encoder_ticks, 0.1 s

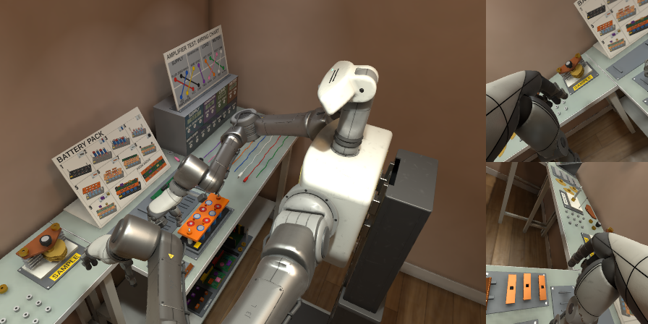R joints 66 22 -78 113 38 -64 51, 511 162 123, 1 1 -100, 53 84 2, 60, tips 10 -1 134, 17 104 135, 7 47 80, -11 44 71. L joints -15 97 6 144 53 -58 64, 464 401 247, 0 0 -100, -100 0 0, 104, tips 9 10 133, 25 -112 135, 7 -113 135, -11 -113 131. Torso joints 753. Base. Camera -19 739 1013, 33 -71 -62, -89 -46 5
2798,2301,1156,3332,2483,1316,2623,60,10,-1,134,17,104,135,7,47,80,-11,44,71,1876,3154,2114,3690,2656,1384,2779,104,9,10,133,25,-112,135,7,-113,135,-11,-113,131,753,0,0,2048

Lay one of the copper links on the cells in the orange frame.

2817,2282,1139,3262,2558,1416,2494,60,10,-1,134,17,104,135,7,47,79,-11,44,70,1876,3154,2114,3690,2656,1384,2779,104,9,10,133,25,-112,135,7,-113,135,-11,-113,131,753,0,0,2048
